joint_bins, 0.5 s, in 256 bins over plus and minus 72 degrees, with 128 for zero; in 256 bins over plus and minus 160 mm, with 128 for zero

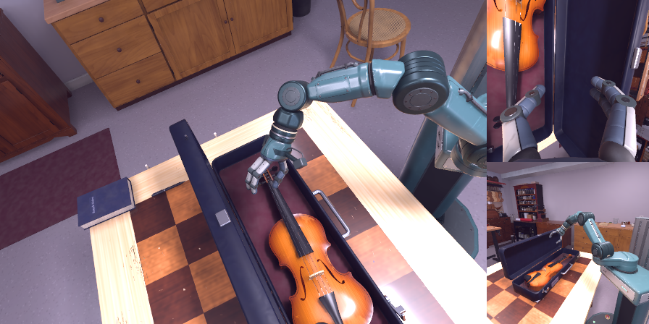R joints 19 62 40 68 43 59 -67, 393 -493 1049, 62 -21 -76, 61 -47 63, 64, tips 0 -40 122, 10 39 123, -10 39 123. Torso joints 681. Camera 722 -297 1694, -48 -34 -81, -35 92 -18

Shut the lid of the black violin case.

135 105 134 104 125 117 139 155 128 128 128 128 128 128 128 128 128 128
